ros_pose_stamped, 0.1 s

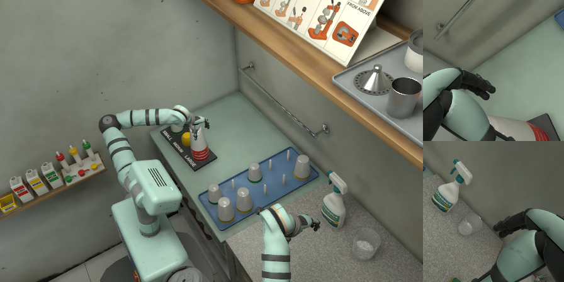R 410 -297 439, 0 0 -100, 100 0 0, 81, tips 13 -10 103, 18 89 104, 3 90 105. L 440 449 233, 0 0 -100, -92 -39 0, 73, tips 13 4 104, 18 -82 105, 3 -82 105. Base. Camera 5 -737 1478, 26 64 -72, 87 -48 -12
right_pose: {position: {x: 0.4105, y: -0.2970, z: 0.4393}, orientation: {x: -0.707, y: -0.708, z: 0.000, w: 0.002}}
right_gripper: {position: 0.0806}
right_thumb: {thumb_x: 0.0126, thumb_y: -0.0103, thumb_z: 0.1033}
right_index: {index_x: 0.0178, index_y: 0.0890, index_z: 0.1043}
right_middle: {middle_x: 0.0034, middle_y: 0.0896, middle_z: 0.1053}
left_pose: {position: {x: 0.4405, y: 0.4486, z: 0.2328}, orientation: {x: 0.835, y: -0.550, z: 0.002, w: 0.000}}
left_gripper: {position: 0.0734}
left_thumb: {thumb_x: 0.0127, thumb_y: 0.0037, thumb_z: 0.1044}
left_index: {index_x: 0.0177, index_y: -0.0825, index_z: 0.1052}
left_middle: {middle_x: 0.0033, middle_y: -0.0823, middle_z: 0.1053}
base: {forward: 0.0000, left: 0.0000, turn_left: 0.000}

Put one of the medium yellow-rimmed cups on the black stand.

right_pose: {position: {x: 0.4107, y: -0.2973, z: 0.4392}, orientation: {x: -0.707, y: -0.708, z: 0.000, w: 0.002}}
left_pose: {position: {x: 0.4432, y: 0.3983, z: 0.2242}, orientation: {x: 0.825, y: -0.565, z: 0.001, w: 0.001}}
left_gripper: {position: 0.0733}
left_thumb: {thumb_x: 0.0127, thumb_y: 0.0034, thumb_z: 0.1044}
left_index: {index_x: 0.0176, index_y: -0.0825, index_z: 0.1051}
left_middle: {middle_x: 0.0034, middle_y: -0.0821, middle_z: 0.1053}
base: {forward: 0.0000, left: 0.0001, turn_left: 0.000}
